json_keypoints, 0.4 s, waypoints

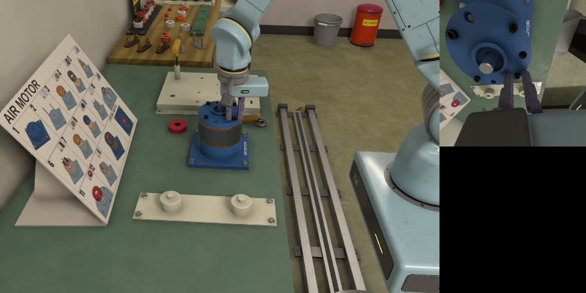R 467 -157 111, 0 0 -100, -99 -12 0, 15. Base. Camera 463 624 574, 3 -81 -58, -100 -5 2
{"arm": {"points": [467.0, -156.8, 231.2, 484.5, -154.6, 111.3, 450.1, -158.9, 111.2]}, "base": [0.0, 0.0, 0.000]}

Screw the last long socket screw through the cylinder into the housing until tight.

{"arm": {"points": [463.3, -151.8, 231.2, 472.4, -136.6, 111.3, 454.6, -166.3, 111.2]}, "base": [0.0, -0.2, 0.000]}
